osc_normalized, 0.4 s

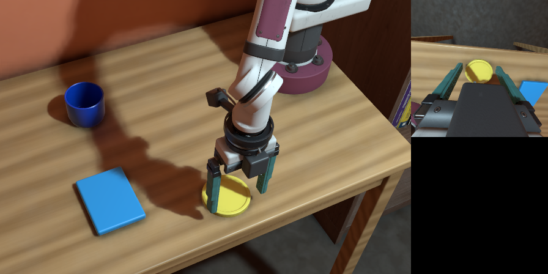R 270 -273 783, 0 0 -100, 0 -100 0, 80. Camera 717 -606 1550, -57 34 -75, 45 89 6

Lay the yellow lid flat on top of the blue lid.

[0.001, -0.001, -0.016, 0.000, 0.000, 0.000, -1.00]
